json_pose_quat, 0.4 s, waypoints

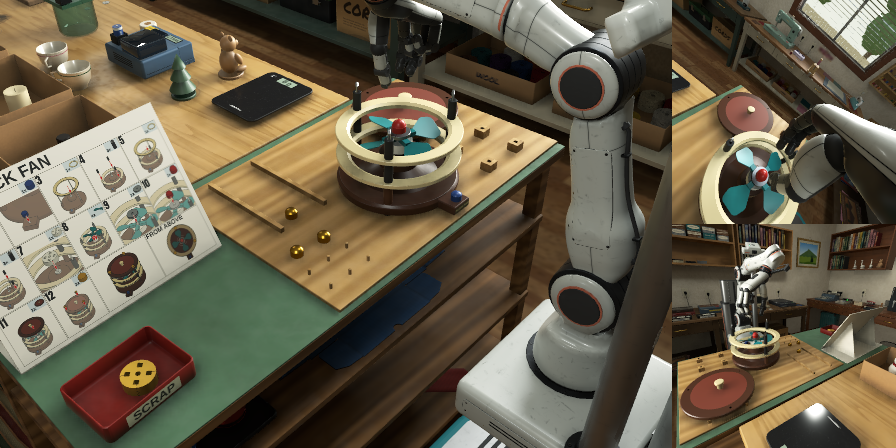R 573 -96 262, 1 0 -100, 12 -99 0, 44, tips 21 34 176, 33 99 177, 9 99 178, -14 57 94, -31 55 85. Base. Camera -240 860 883, 56 -54 -62, -71 -70 -3
{"arm": {"position": [0.573, -0.096, 0.262], "rotation": [0.001, 0.998, 0.058, 0.003], "gripper": 0.044, "thumb": [0.021, 0.034, 0.176], "index": [0.033, 0.099, 0.177], "middle": [0.009, 0.099, 0.178], "ring": [-0.014, 0.057, 0.094], "little": [-0.031, 0.055, 0.085]}, "base": [0.000, 0.000, 0.000]}

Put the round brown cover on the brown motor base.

{"arm": {"position": [0.580, -0.100, 0.272], "rotation": [0.002, 0.956, 0.292, 0.003], "middle": [0.009, 0.100, 0.178], "little": [-0.030, 0.056, 0.084]}}
